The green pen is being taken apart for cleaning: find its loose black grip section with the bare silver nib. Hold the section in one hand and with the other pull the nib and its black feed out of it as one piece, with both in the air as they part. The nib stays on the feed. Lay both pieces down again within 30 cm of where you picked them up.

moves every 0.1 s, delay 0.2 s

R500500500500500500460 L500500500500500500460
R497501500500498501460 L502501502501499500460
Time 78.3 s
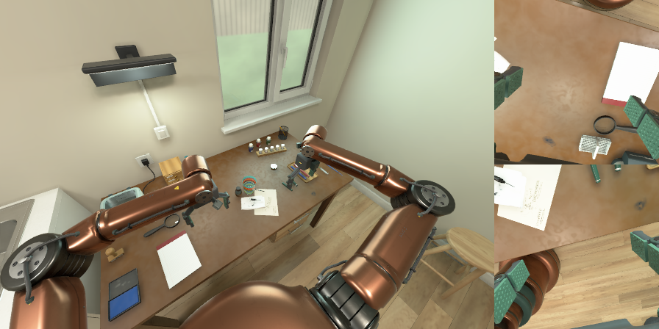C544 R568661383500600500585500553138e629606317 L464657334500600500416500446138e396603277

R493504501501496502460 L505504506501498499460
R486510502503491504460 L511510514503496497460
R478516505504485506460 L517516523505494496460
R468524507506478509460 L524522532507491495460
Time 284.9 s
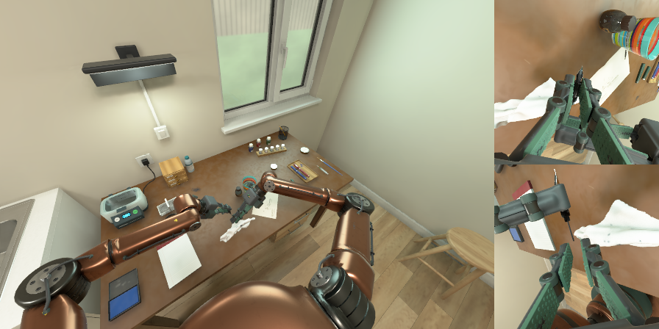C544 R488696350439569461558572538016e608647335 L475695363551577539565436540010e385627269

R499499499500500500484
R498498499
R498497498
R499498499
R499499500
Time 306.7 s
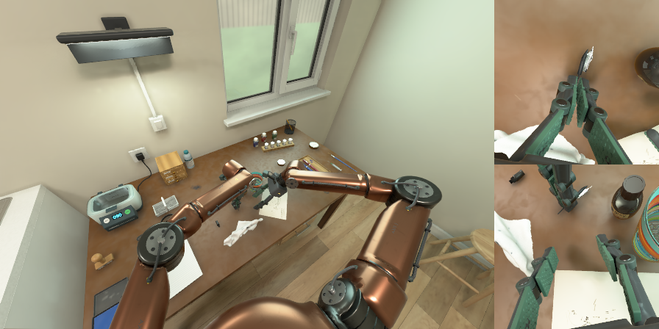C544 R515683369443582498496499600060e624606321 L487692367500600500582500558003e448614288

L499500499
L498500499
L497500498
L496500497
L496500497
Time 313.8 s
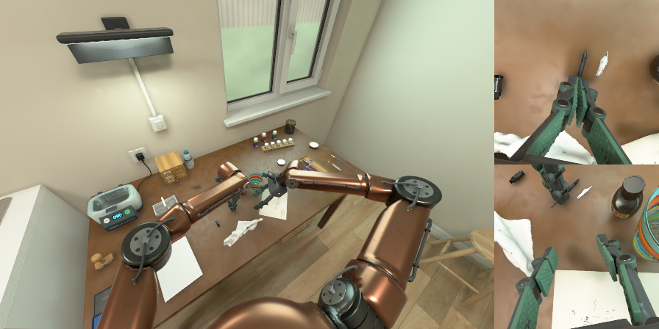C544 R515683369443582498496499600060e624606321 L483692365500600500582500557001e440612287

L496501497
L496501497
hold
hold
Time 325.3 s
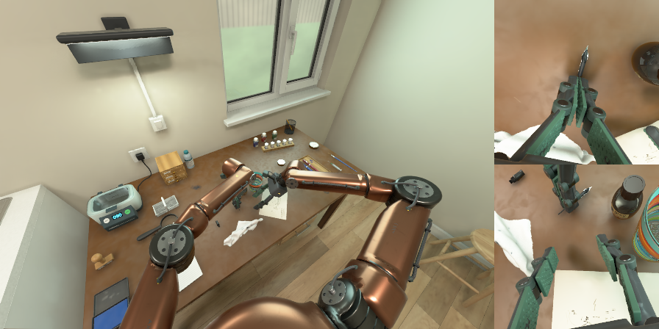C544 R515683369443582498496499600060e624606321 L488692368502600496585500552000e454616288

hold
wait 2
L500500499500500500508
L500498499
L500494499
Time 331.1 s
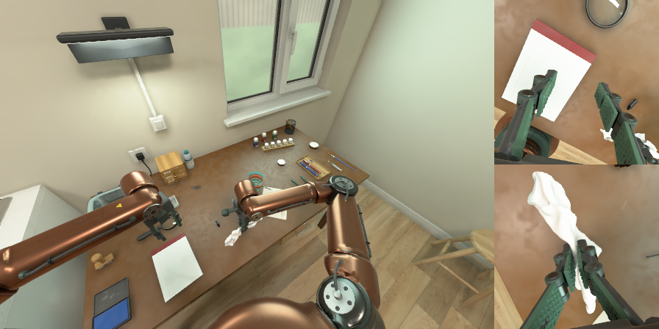C544 R497692337494600497446500584005e591631345 L426660321500600500561500579059e380585244

hold
R500500500500500500490
hold
hold
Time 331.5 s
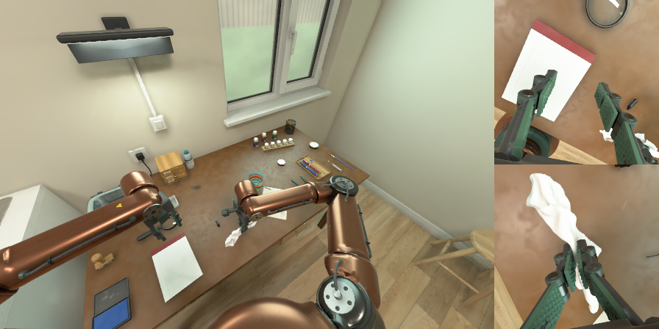C544 R497692337494600497446500584005e591631344 L426660321500600500561500579059e380585244

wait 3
R500501499
hold
R500502499
hold
hold
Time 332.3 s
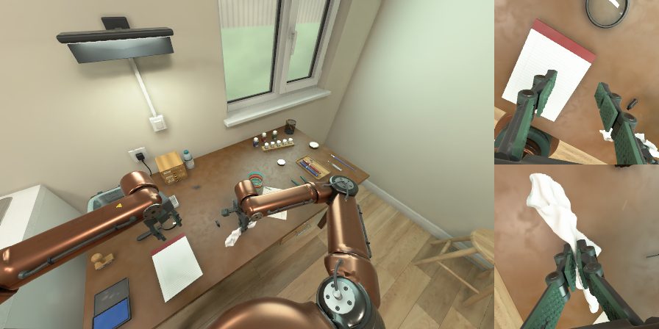C544 R497692337494600497446500584004e590631345 L426660321500600500561500579059e380585244

R500501500
R500499500
R500495500
R501487501
R501478502
R502470503
R502465503
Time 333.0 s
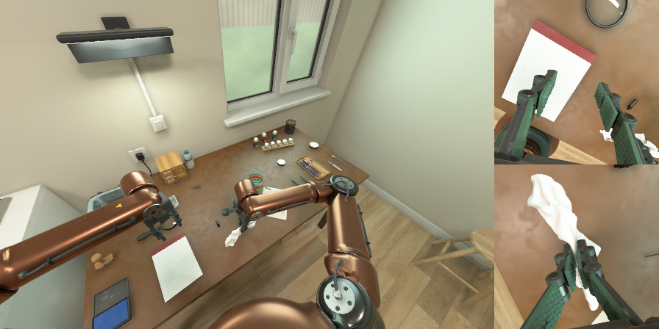C544 R497689337494600497446499584004e591629345 L426660321500600500561500579059e380585244

R502462504
R501461504500500499500
R502461504
R502462503
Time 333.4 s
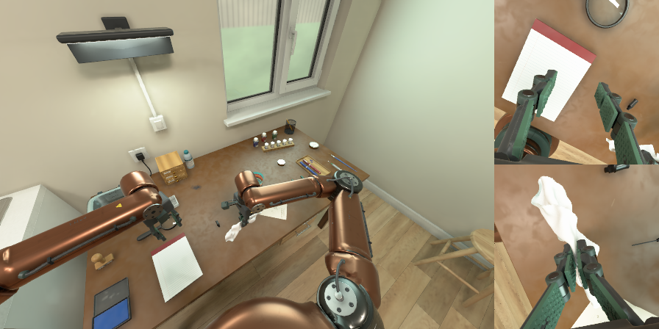C544 R498676338494600497446499584004e591622345 L426660321500600500561500579059e380585244

R502467502e500479500
R501474502e500483500
R500485501e500490500
Re499499501
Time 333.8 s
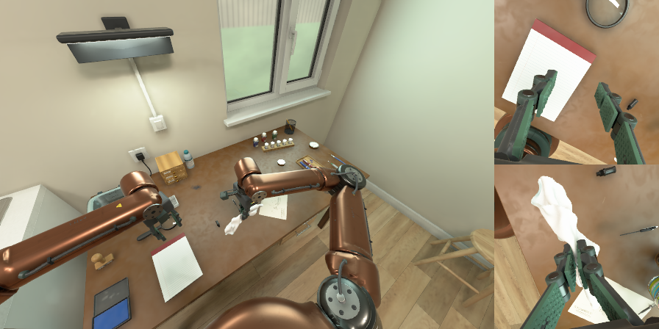C544 R499664340494600497446500584004e590615346 L426660321500600500561500579059e380585244

hold
hold
hold
hold
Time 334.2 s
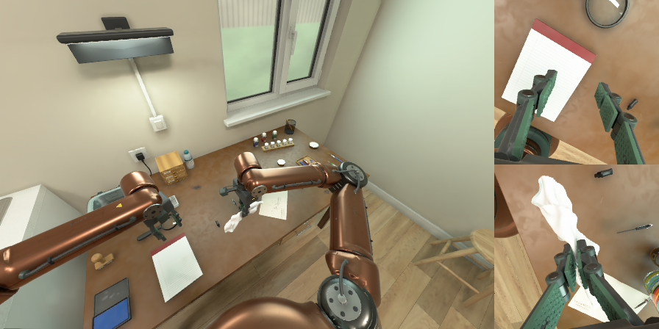C544 R499661340494600497446500584004e590614345 L426660320500600500561500579059e380585244

hold
hold
hold
R501499500
R504500504500502500500
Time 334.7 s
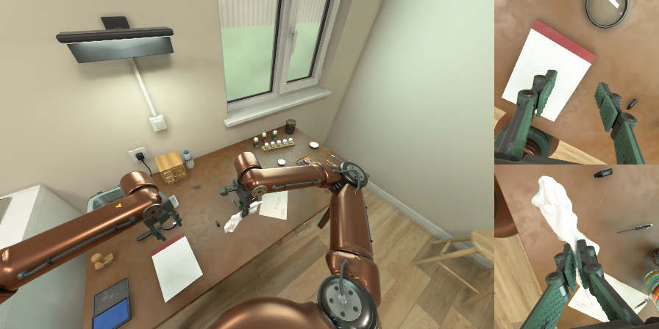C544 R499661340494600497446500584004e590614346 L426660320500600500561500579059e380585244

R509500510500505500500
R517501519500510500500
R524502528500514500500
R531503535500518500500
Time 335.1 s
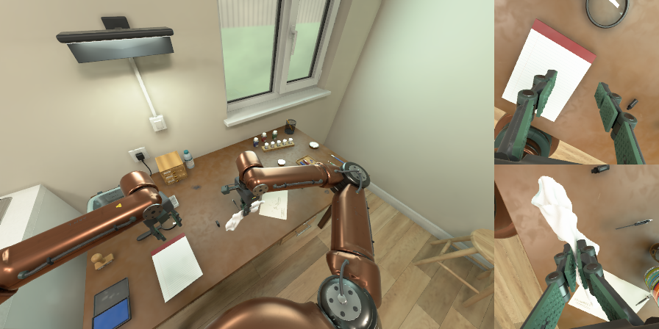C544 R501661343494600497451500587004e593614344 L426660320500600500561500579059e380585244

R534503539501520500500
R535503540501520500500
R535503540501520500500
R533505539501519500500
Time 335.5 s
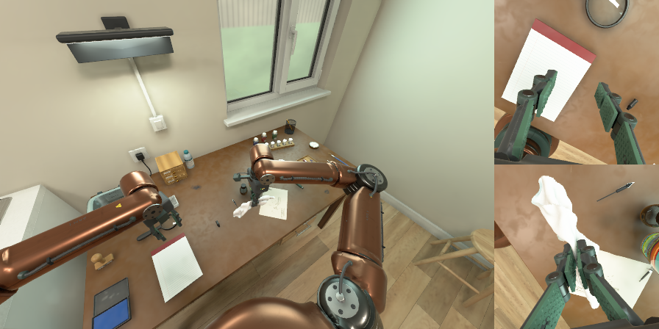C544 R513662357493600498473500596004e604611338 L426660320500600500561500579059e380585244

R531507536501518500500
R524513529501514500500
R516520521501510500500
R507528512
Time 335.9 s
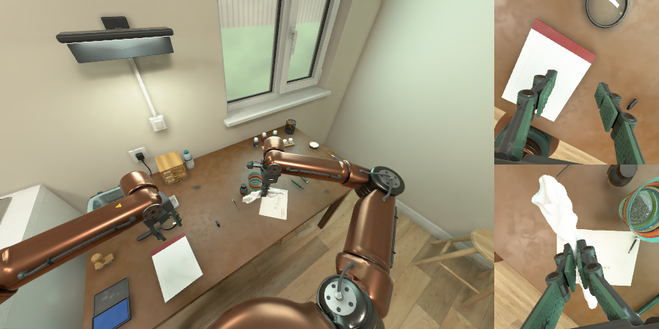C544 R524665370493600500495500600004e610609334 L426660320500600500561500579059e380585244

R502533507
R499535503
R499535502e498512502
R498531501e498511502
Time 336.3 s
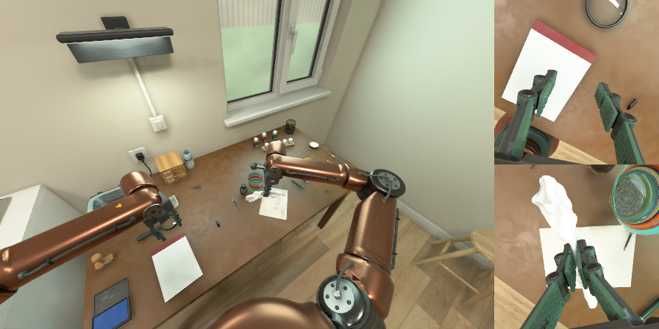C544 R526676374493600500499499600004e611613334 L426660320500600500561500579059e380585244

R499527501e499509501
R499522500500501500500e499508501
R500518500
R500513500
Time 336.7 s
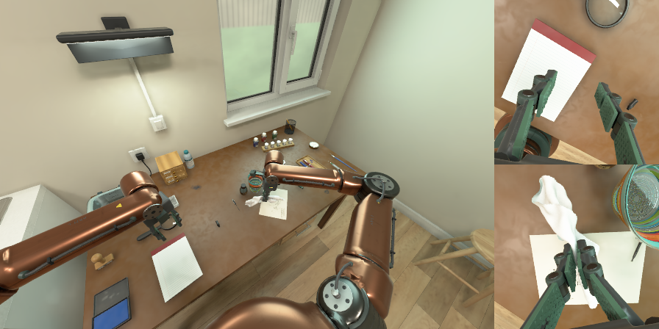C544 R525687374493600501499499600004e611617334 L426660321500600500561500579059e380585244

R500508500500500500532
R500503500
hold
hold
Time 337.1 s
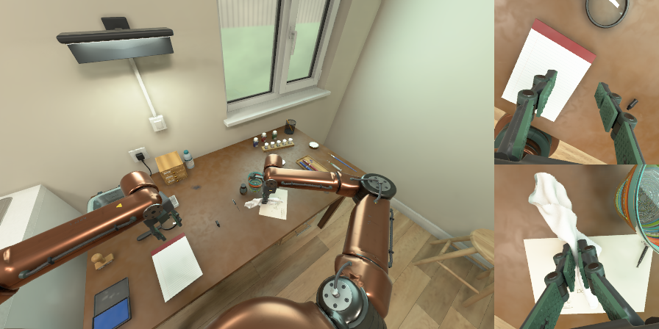C544 R525691374493600500500500600011e610619335 L426660321500600500561500579059e380585244

hold
hold
hold
hold
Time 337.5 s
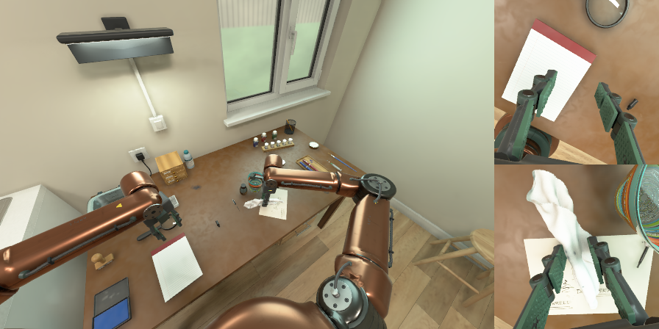C544 R525691374493600500500500600036e610619335 L426660321500600500561500579059e380585244

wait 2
R500496500500500500514
R500491499
R500483499
R501475499
R504467498
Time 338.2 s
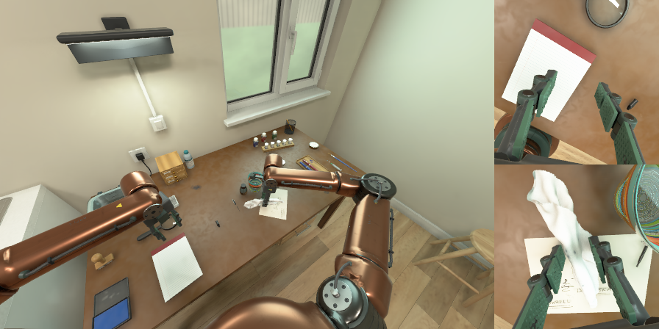C544 R525689374493600500500500600046e610617335 L426660321500600500561500579059e380585244

R509460496
R515453494
R519449492
R521448491
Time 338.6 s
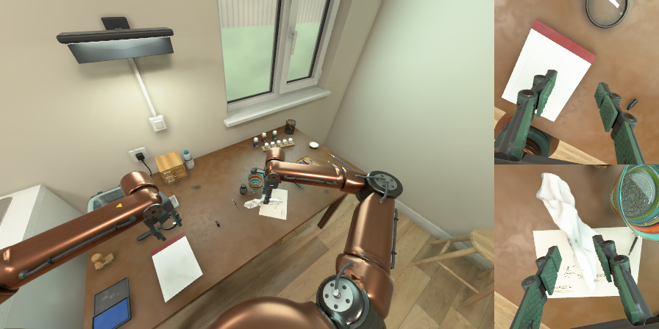C544 R527677374493600501500499600050e613610332 L426660321500600500561500579059e380585244

R520451491
R517461493
R512472495
R506485498
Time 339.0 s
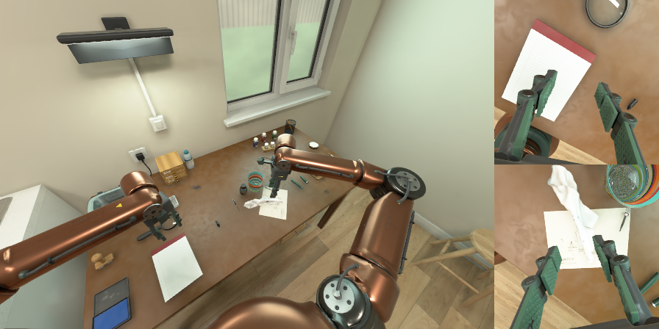C544 R535659371493600501500499600050e618601326 L426660321500600500561500579059e380585244

hold
hold
hold
R500500499
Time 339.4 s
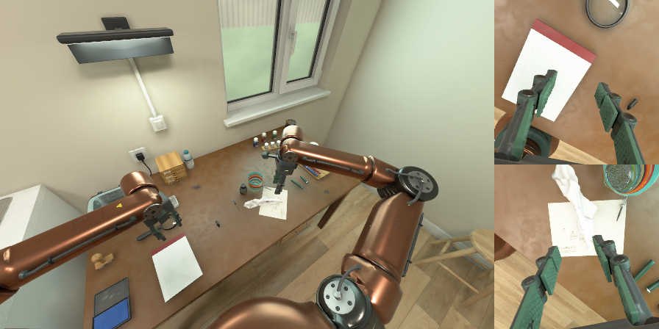C544 R537653370493600500500500600050e618599325 L426660321500600500561500579059e380585244

hold
hold
hold
hold
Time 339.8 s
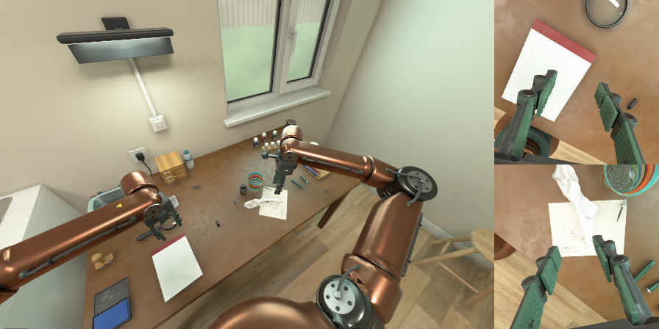C544 R537654370493600500500500600050e618599325 L426660321500600500561500579059e380585244

hold
hold
hold
hold
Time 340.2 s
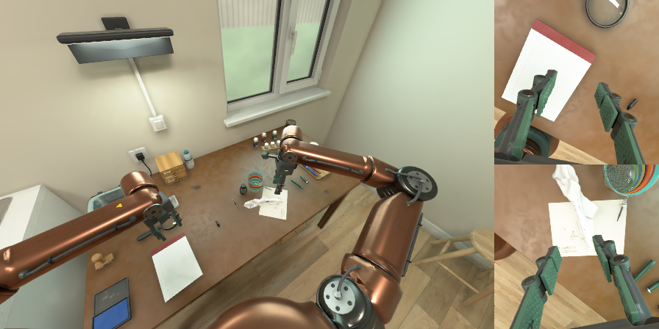C544 R537654370493600500500500600050e618599325 L426660321500600500561500579059e380585244

done
